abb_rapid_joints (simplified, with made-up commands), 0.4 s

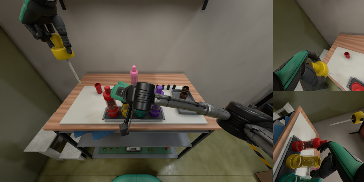R joints 65 28 -71 128 26 -77 13, 423 62 201, 57 -11 -81, 37 92 14, 73, tips 15 3 125, 24 91 126, 7 90 126, -10 40 66, -21 40 59. L joints 154 43 -124 101 96 -105 103, 462 265 418, 0 -1 -100, -46 -89 1, 50, tips 15 -13 125, 24 -76 125, 6 -79 126, -11 -43 56, -22 -42 51. Torso joints 299. Base. Head 0 38. Camera 117 0 522, 75 0 -67, 0 -100 0
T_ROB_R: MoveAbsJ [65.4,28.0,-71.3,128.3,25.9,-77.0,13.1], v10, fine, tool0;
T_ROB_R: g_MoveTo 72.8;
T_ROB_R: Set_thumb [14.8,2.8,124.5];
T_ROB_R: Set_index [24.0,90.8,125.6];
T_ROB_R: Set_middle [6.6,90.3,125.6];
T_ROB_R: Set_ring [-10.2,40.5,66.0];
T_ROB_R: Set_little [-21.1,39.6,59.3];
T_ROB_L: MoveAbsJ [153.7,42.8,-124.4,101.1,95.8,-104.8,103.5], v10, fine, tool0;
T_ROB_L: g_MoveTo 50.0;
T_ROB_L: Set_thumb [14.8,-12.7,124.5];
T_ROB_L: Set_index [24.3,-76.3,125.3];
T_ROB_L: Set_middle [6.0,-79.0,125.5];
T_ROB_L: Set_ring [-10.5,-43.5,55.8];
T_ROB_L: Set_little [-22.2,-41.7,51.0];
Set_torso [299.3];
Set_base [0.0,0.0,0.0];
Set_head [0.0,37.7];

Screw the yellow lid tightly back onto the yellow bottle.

T_ROB_R: MoveAbsJ [62.6,31.4,-84.0,132.1,3.1,-71.2,11.2], v150, fine, tool0;
T_ROB_R: g_MoveTo 73.0;
T_ROB_R: Set_thumb [14.9,3.0,124.5];
T_ROB_R: Set_index [23.9,90.1,125.6];
T_ROB_R: Set_middle [6.5,90.1,125.7];
T_ROB_R: Set_ring [-10.2,40.5,66.2];
T_ROB_R: Set_little [-20.8,39.6,59.3];
T_ROB_L: MoveAbsJ [150.9,35.6,-120.8,98.7,99.5,-105.7,108.6], v150, fine, tool0;
T_ROB_L: g_MoveTo 35.2;
T_ROB_L: Set_thumb [18.6,-57.6,110.6];
T_ROB_L: Set_index [21.4,-52.7,119.3];
T_ROB_L: Set_middle [6.0,-55.0,117.8];
T_ROB_L: Set_ring [-10.7,-43.7,55.5];
T_ROB_L: Set_little [-21.6,-41.3,51.6];
